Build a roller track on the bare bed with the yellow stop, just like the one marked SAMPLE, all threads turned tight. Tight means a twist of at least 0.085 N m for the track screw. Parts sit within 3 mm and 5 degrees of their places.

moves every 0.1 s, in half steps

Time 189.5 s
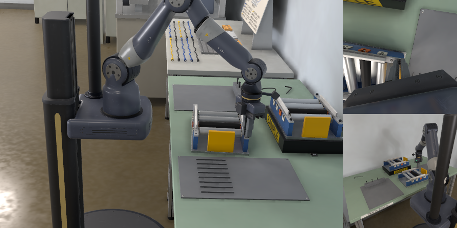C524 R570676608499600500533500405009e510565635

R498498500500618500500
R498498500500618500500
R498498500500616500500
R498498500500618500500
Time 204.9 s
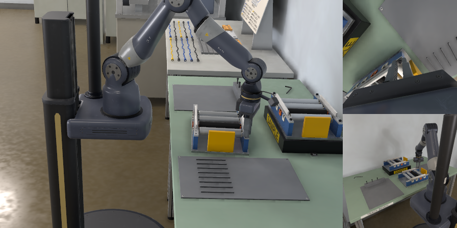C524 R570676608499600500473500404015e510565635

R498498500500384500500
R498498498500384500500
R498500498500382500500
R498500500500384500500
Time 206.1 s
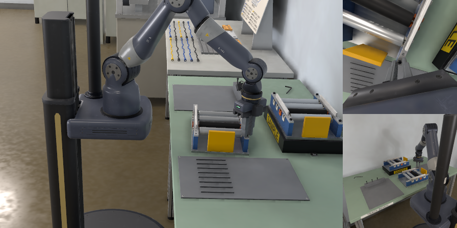C524 R570676608498600500575501566015e510565635

R498498500500454498500
R498500500500484500500
hold
hold
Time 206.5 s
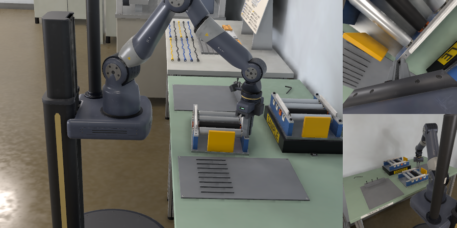C524 R570676608499600500560501580009e510565635

hold
R498500500500532500500
R498500500500566500500
R498500500500590500500
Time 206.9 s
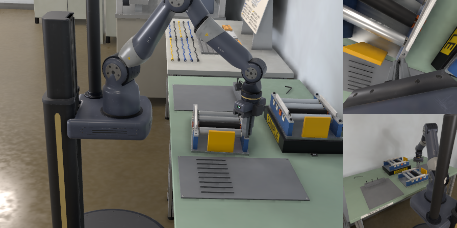C524 R570676608499600500582501557009e510565635

R498500500500606500500
R498502500500612500500
R498502500500616500500
R498504500500616500500
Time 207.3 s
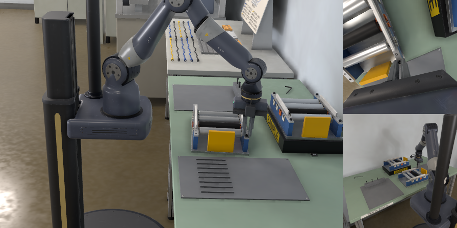C524 R570676608499600500597501477009e510565635

R498504500500614500500
R498506500500616500500
R498506500500616500500
R498506500500614500500
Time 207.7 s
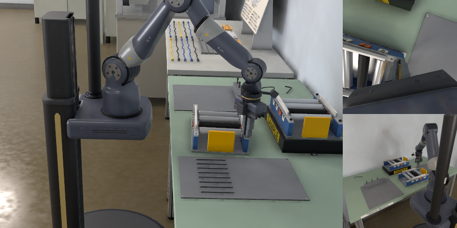C524 R570676608499600500545500411009e510565635

R498506500500614500500
R498506500500616500500
R498506500500614500500
R498506500500616500500
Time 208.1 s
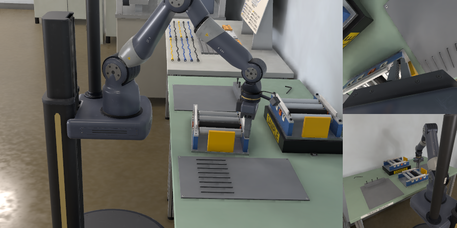C524 R570676608499600500462499407008e510565635

R498506500500616500500
R498504500500616500500
R498504500500614500500
R498504500500616500500
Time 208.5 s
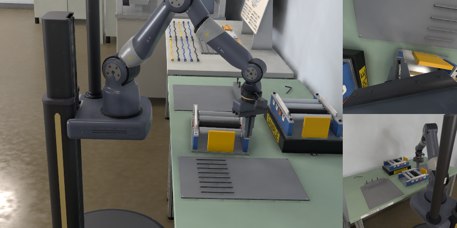C524 R570676608499600500405499467009e510565635

R498504500500618500500
R498504500500618500500
R498504500500616500500
R498504500500616500500
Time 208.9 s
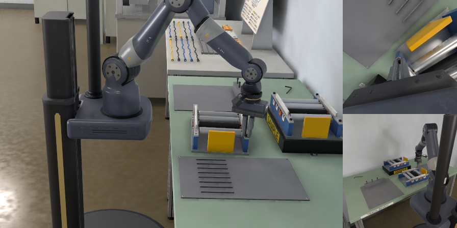C524 R570676608499600500414499551008e511565635

R498504500500612500500
R498504500500600500500
R498504500500580500500
R498504500500546500500
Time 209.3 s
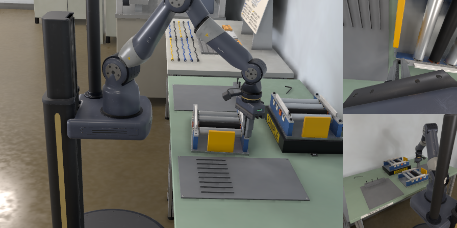C524 R570676608499600500464500593009e510565634

hold
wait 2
R498502500
R498500500500498500511
hold
